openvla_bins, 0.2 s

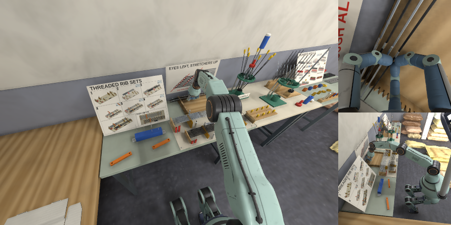R 174 -115 921, -10 45 89, 30 86 -40, 3, tips 0 -13 132, 7 5 134, -6 4 134. Base. Head -18 45. Camera 586, 0 -71 -71

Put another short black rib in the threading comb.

128 128 128 128 128 128 0 128 130 127 126 127 127 131 127 127 128 128 128 128 128
